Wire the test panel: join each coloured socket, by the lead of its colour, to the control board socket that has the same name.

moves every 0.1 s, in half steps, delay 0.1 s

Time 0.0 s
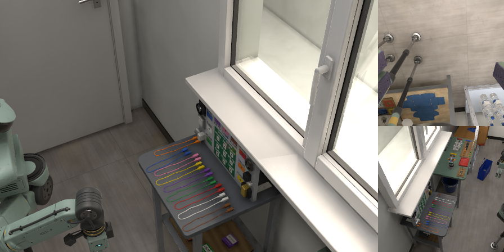C542 R437809456500600500535500406120e357789452

hold
B504503503
B513509511
B525519522
B536527532
B543534539
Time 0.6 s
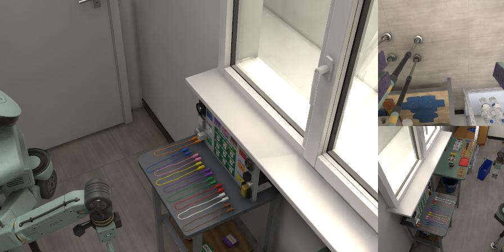C542 R444809468500600500538500408120e362790459

B548537544
B547537543
B543533539
B536528532
B526520523
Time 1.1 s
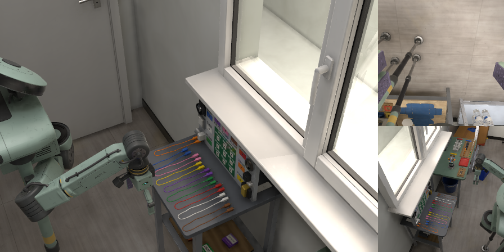C542 R464809514500600500552500414120e385789492

B513510512
hold
hold
hold
hold
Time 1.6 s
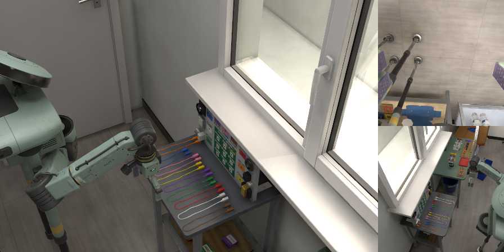C542 R467809524500600500554500416120e390789503

hold
hold
hold
R502500501
R505500504501500498500
R509500508501502496500
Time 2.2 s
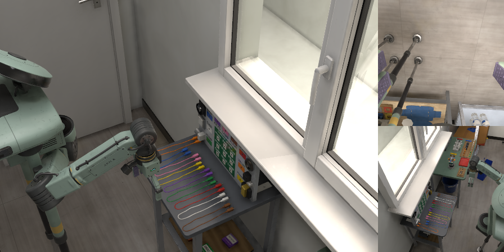C542 R468809524500600500554500416120e390789503

R512500510502502494500
R518500512504502493500e502498501
R523500516505504491500e502498501
R527500520505504488500e504500501
R531500525506504487500e506502499
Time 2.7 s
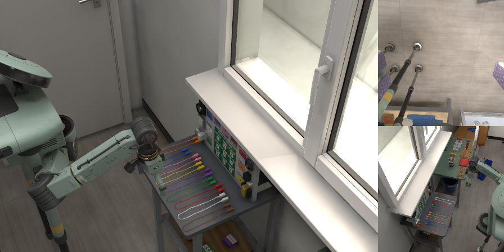C542 R472809528506600503552499415120e391789503

R534498528509506486500e507500501
R537496533510506485500e510502500
R542494537511506483500e510504500
R545492543514508480500e510504500
R546490545515508479500e510502500
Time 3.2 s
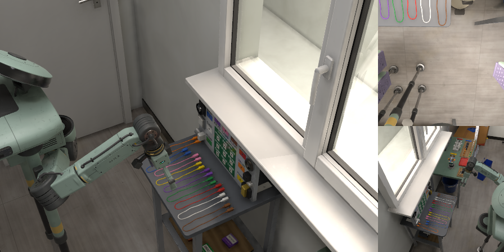C542 R482808536520597510547500412120e394790503

R547486549515508479500e510502500
R552482556519508477500e514502501
R553478562522508477500e513506500
R551474563525510476500e514504501
R550468568528510476500e514504501
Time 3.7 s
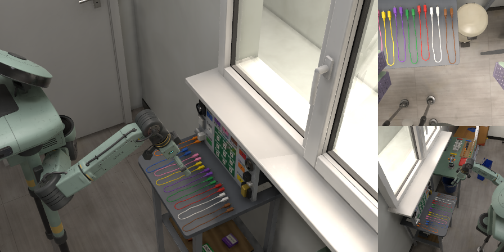C542 R495804551539589523541506409120e397790504

R549462572530508476500e514504501
R548456576533508476500e514504501
R547450581536508475500e519506502
R541444583538506477500e519506502
R536438585542504478500e519506502
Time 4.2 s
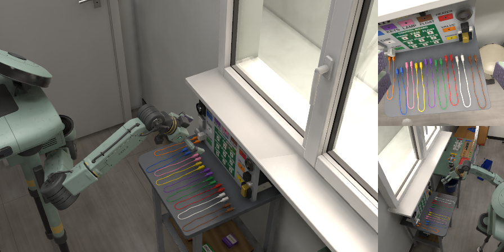C542 R508793570558570542536524410120e401791505

R531430588546504479500e519506502
R525424588549504481500e520506504
R518416588552502481500e520508504
R510412586555498483500e520508504
R501406581557496485500e522508505
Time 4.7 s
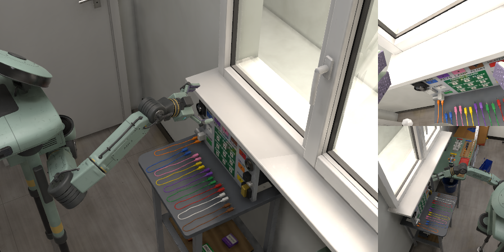C542 R514774593568537563540554426120e407791506

R493400577560492487500e523506506
R484394573563490487500
R476390563565488487500
R468386554565484487500
R463384542564482485500
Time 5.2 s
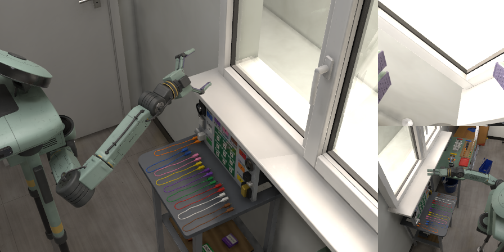C542 R511747612564491576551579466120e412792508

R457382527561482480500
R450380510555482471500e529508511
R443372494550484458500e534510512
R436378481539490444500e533508514
R428394477524498434500e527502514
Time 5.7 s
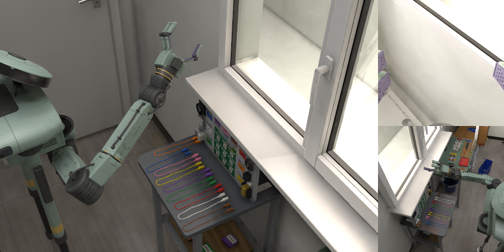C542 R498716615543442569571569513120e419793511

R428422480510506431500e524504512
R431442487500510430500
R431460495495514431500
R431474502492514431500e521502512
R427486507490514430500e523502513
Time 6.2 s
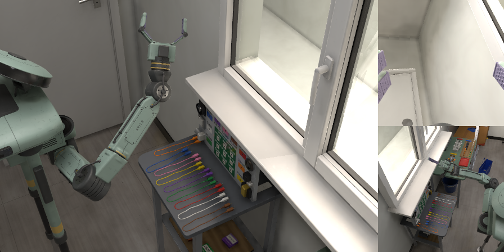C542 R480699612505424565598515510120e424792514

R433502509486512432500e521502512
R432512514484514432500e518498512
R438522516481514432500e518500512
R448534516479516431500e517498514
R463544516478518432500e519498515
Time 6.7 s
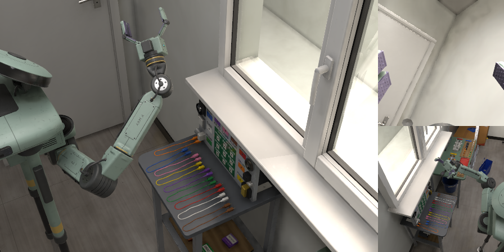C542 R463702615471441576589455500120e429793517

R477552515475520433500e519500515
R491556514473520436500e520500517
R509562508471522437500e519498515
R527566504470526442500e519498515
R543566499469528443500e519500515
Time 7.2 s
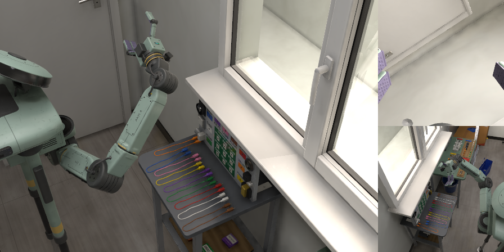C542 R460716617463481591550413502120e434793521

R555562493469528446500e519496518
R560552487470526442500e525498523
R556536486475522430500e533498532
R533506491487508412500e543500546
R500478503502490400500e549500556
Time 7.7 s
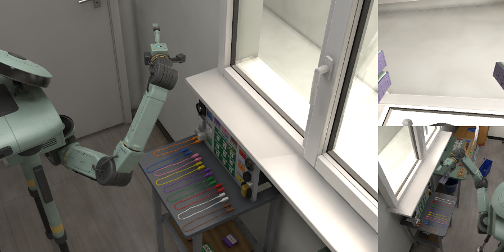C542 R473729615485518597497402518120e440793526

R470456511515476401500e548500558
R449446512524466405500e544502560
R438444506531462409500e541504560
R436448502536462413500e538506560
R437452495540464417500e535506558
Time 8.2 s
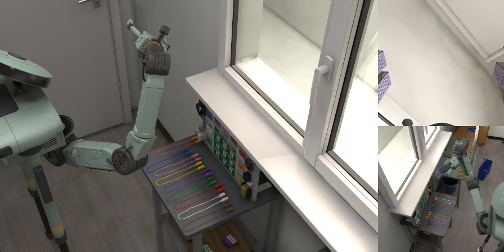C542 R463717616476515596422438490120e452793541

R439454489543464419500e533506561
R446460481545466423500e528506560
R451464475551468426500e527506559
R456470472554470428500e526508563
R466474469555474434500e523506563
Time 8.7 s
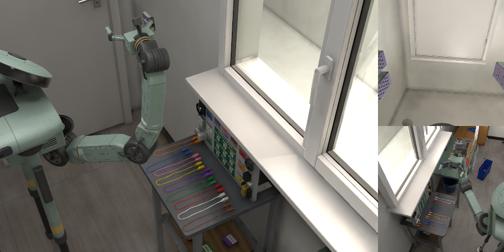C542 R449706612453500588412514454120e460794557

R471478469557476438500e519506562
R477482465560478440500e516506562
R484488463561480444500e515508564
R489490463562482450500e512508561
R494494464564482454500e510506563
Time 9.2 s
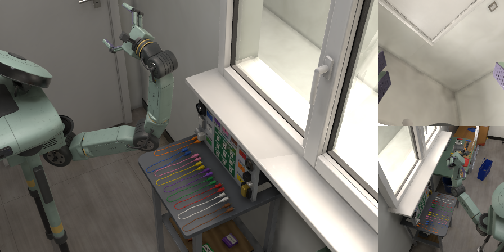C542 R443702603434487574446576465120e464796573

R498498462565482455500e506504568
R502504463566480461500e504504573
R503510461566474467500e502508577
R503516461563468474500e498508581
R505520463555462481500e491504586
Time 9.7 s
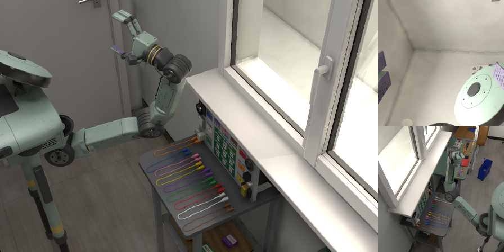C542 R443702593416476548479597512120e466798590

R504524464541456488500e486500587
R504528467528450492500e482498584
R505534468515446491500e479496579
R509536471505444488500e474494575
R512538473496444486500e473492571
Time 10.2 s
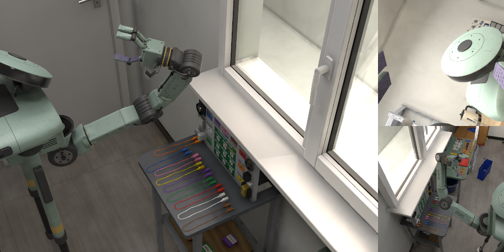C542 R445710584403475503477592531120e462798612

R518540476491442482500e470492568
R522542482491444480500e469494563
R526542488491450477500e466492557
R529544490491452477500e468492554
R532542496493456476500e465492552
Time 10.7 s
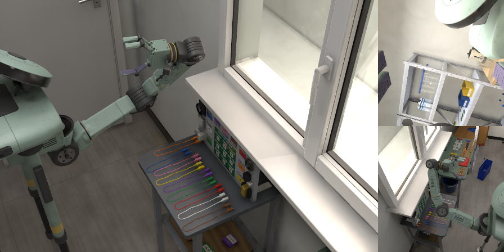C542 R450721579410490458482597514120e454797628

R536542501496460476500e465492546
R535540505498462477500e467492543
R534538510498466477500e468496539
R534536512499470479500e469494534
R531534515502474481500e473494530
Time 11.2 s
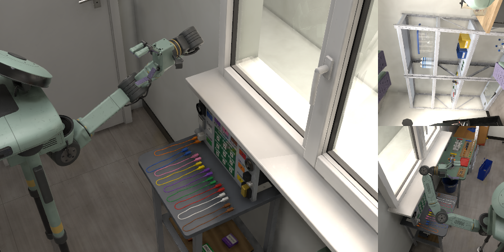C542 R459731580428504430499600507120e446796640

R530532517502476481500e471494528
R527530517504478483500
R523528516504482485500
R520522517503484487500
R519520515503486487500
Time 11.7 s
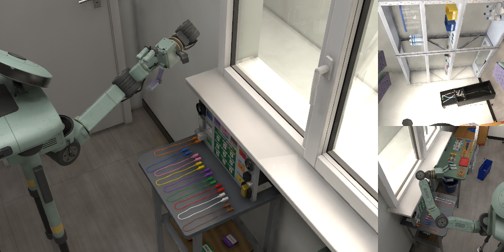C542 R466739584445515418511599511120e439795647

R514518514503488490500e479494516
R511514512504492493500
R508510509502494494500
R508506506501496496500
R505504504
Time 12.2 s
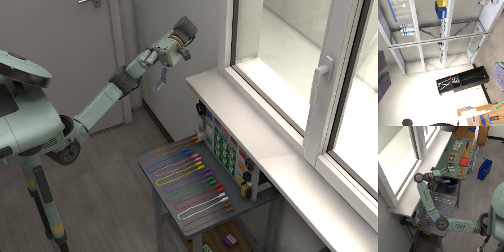C542 R469743588453521414518597514120e435794650

R502502501501498498500
hold
hold
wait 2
R500500500499500502500
R500496497
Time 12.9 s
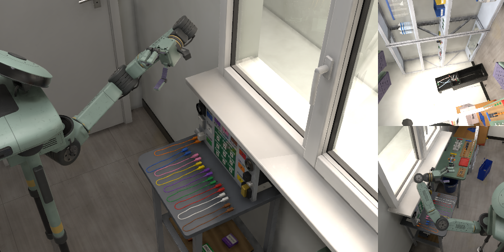C542 R470743588454522414519597515120e435794650

R499490494495500503500
R498482490492498504500
R497476487488496505500e494502508
R496466486485496509500e491500508
R496458483481496513500e494502508
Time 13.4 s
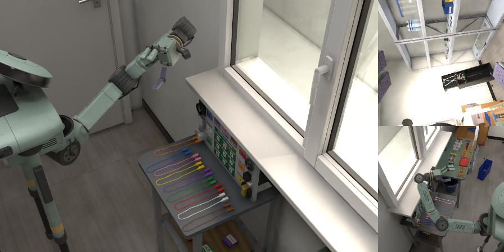C542 R469739586455514412515599508120e435794651

R497450482477496515500e494506508
R498444483475494518500e491508511
R500438484473494520500e491508511
R500434487472494524500e490510512
R503428490469494529500e489512514
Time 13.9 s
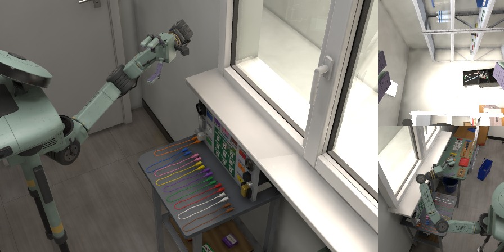C542 R469725581459490410501599488120e433795653

R509424495466494534500e489514514
R516424500467494537500e489514514
R523426503466494542500e487514515
R531428510465494546500e483512517
R541434513465494552500
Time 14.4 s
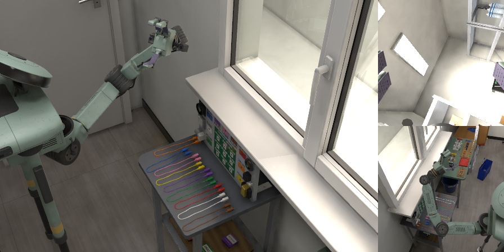C542 R473705581473453416471587460120e430798656

R551448516468494557500
R561462517470496561500e483516517
R570476519472496565500e476512519
R577496514475496568500e482512516
R584518512477496572500e482516516
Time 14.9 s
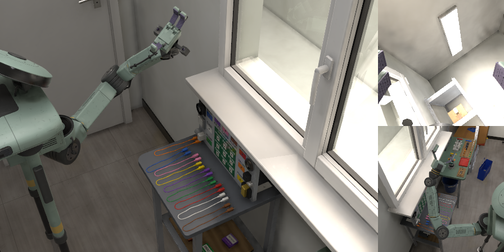C542 R487695585509427432437548440120e426801660

R584542505481496573500e482516516
R585562498486496577500e480512515
R584584486489496579500e484504510
R581604481493496580500e485502509
R573624475498494581500
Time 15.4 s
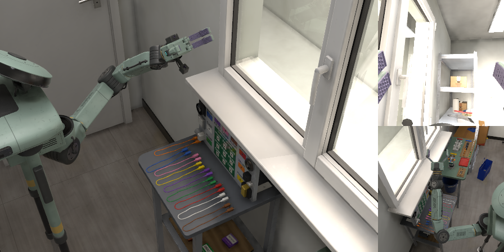C542 R509709584557440444425490434120e421804663

R558636467503494581500e490488502
R544650469506494580500e485480503
R524658474510492579500e485480503
R505670478513492581500e489482501
R487674484516490581500e490480500
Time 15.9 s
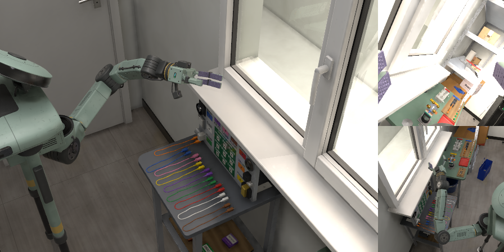C542 R521747577585495447453447430120e419803664

R468670495517490576500e488478498
R454670506520488576500e487480500
R439658517523486573500e488478498
R426646524524486569500e488478498
R416632532525486567500e488478498
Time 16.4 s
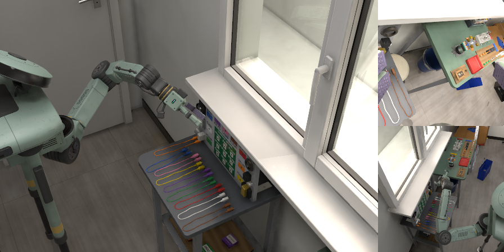C542 R509790578573556460500442418120e416799665

R411614535524486562500e490478497
R410596540525486557500e493480496
R410580540525488552500e493482496
R414564541523490548500e493482496
R423548537521490541500e495486496
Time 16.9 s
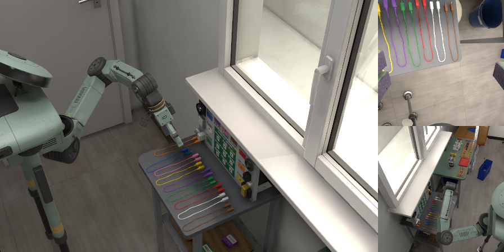C542 R486816587539591482534469411120e412794665

R429538535520492535500e499488494
R442526530517494530500e498488496
R450520526515496526500e498488496
R462512521513496519500e500492497
R473508514510496513500
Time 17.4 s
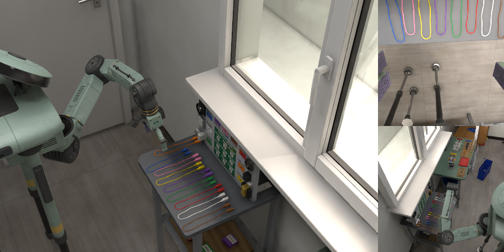C542 R470824595513599499545493411120e410792664

R484504510505498509500
R493502505
R499500502
hold
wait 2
R523522501503500497460
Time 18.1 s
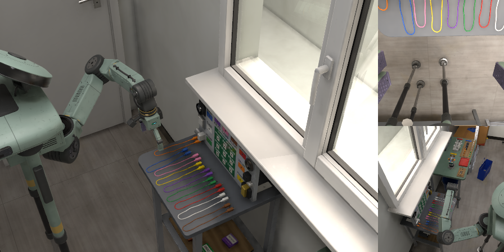C542 R466825597507600502546499411120e410791664

R548544501505500494460
R568564502506500489460
R577572504506500487460
R580574504506500487460
R583576503507500485460e537526489
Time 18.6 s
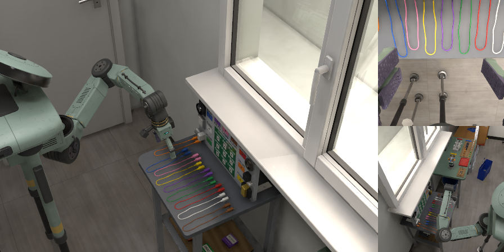C542 R481839598514599507546500411094e416795663

R583576503507500485460e537522487
R581574502507500485460
R581574502507500485460
R581574502507500485460
R570564503506500487465
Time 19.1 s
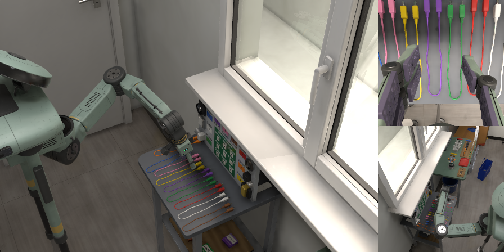C542 R502858599525596513546500411048e427803660

R558554502506500489500e528520485
R536532501
R513512500
hold
R500500500498500499500
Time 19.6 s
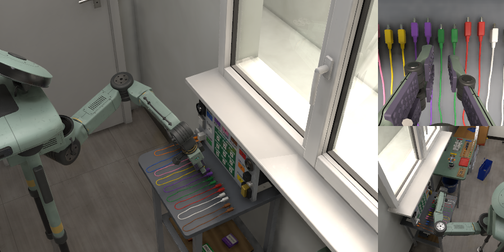C542 R512867599530594517546501411017e433807656

R503506500
R511530506
R518558510
R523576513
R524574512e508536499
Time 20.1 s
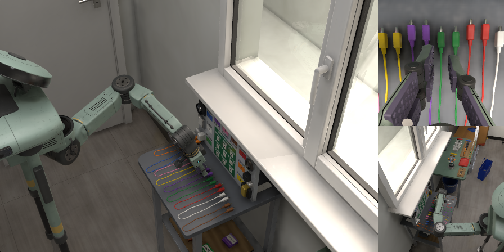C542 R514875601530594516546500411018e434811657

R520560511e507526498
R516546508e507520498
R509524505
hold
hold
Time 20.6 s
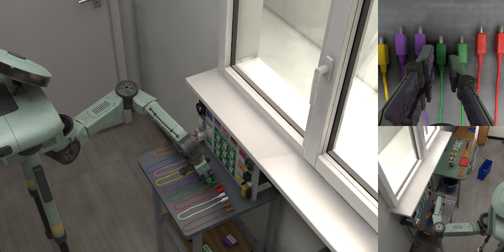C542 R518887603530594516546500411017e436818656

R500504500498498499483
hold
hold
hold
R501502498
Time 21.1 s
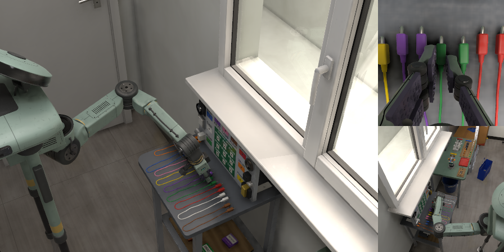C542 R518887603530594516547500412012e436818656

hold
hold
hold
R494478498
R489452501501500498500
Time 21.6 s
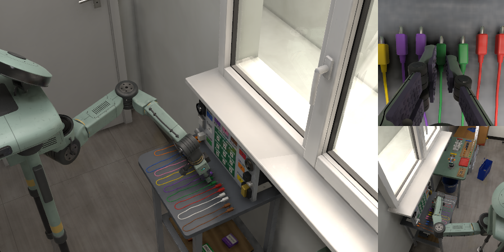C542 R518887603530594516547500412011e436818656

R497436526504500495500
R510438550504500493500e470466517
R527452564505498491500e472470515
R538462560505498491500
R538472542
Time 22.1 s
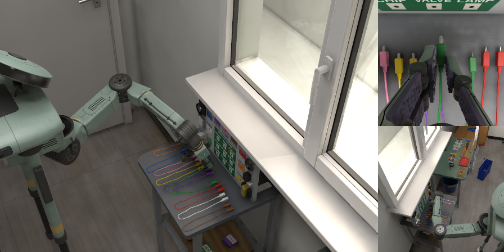C542 R520873613535592519547500412011e430811659

R532480524
R518490510
hold
hold
hold
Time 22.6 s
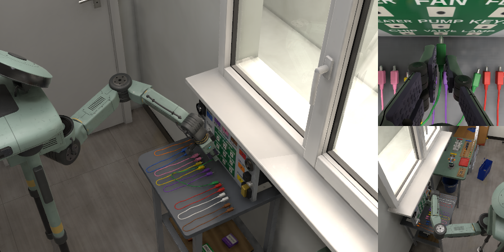C542 R526870617537591520548500412011e431811659

hold
hold
R500500497
hold
hold
hold
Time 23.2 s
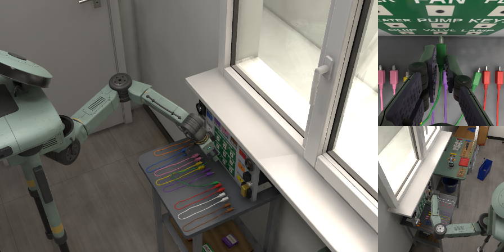C542 R526870617537591520548500412011e431811659

R506502505
R512502507
R512502507500502500500
R511500506
R509498505
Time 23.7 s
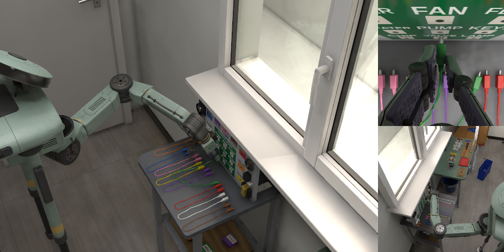C542 R528870618537591519547500412011e431811658

R507498504
R506500505
R506500502501500498500
R504498501506500489500
R502496501511500480500e485488509
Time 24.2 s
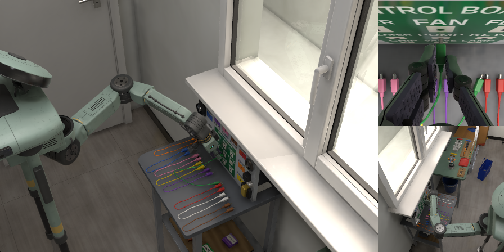C542 R529870619537591520547500412011e432812658

R500494500512500476500
R500494500512500476500
R501496498513500475500
R501496498512502476500
R503498500507502482500
